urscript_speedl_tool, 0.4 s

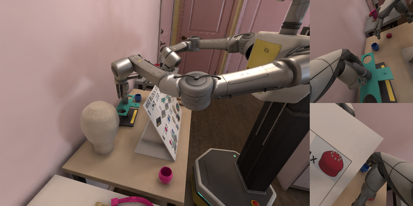R 21 439 933, -1 100 -9, -100 0 9, 104, tips 8 -19 128, 25 122 129, 6 122 130, -11 123 126. L -152 414 760, 0 100 0, 29 0 -96, 28, tips 15 -31 134, 25 -78 136, 6 -74 135, -11 -69 131. Base. Camera 558, 3 50 86, 100 -5 0

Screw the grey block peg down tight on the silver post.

speedl(in_tool([0.000, -0.001, -0.001, 0.00, 0.00, 0.00]), a=5) # right
rq_move(0) # right
set_thumb([0.000, 0.000, 0.000]) # right
set_index([0.000, 0.000, 0.000]) # right
set_middle([0.000, 0.000, 0.000]) # right
set_ring([0.000, 0.000, 0.000]) # right
speedl(in_tool([0.000, -0.002, -0.002, 0.03, -0.01, 0.34]), a=5) # left
rq_move(181) # left
set_thumb([0.000, 0.026, 0.006]) # left
set_index([0.005, -0.031, 0.006]) # left
set_middle([0.000, -0.012, 0.003]) # left
set_ring([0.000, 0.000, 0.000]) # left
set_base([0.000, 0.000, 0.002])
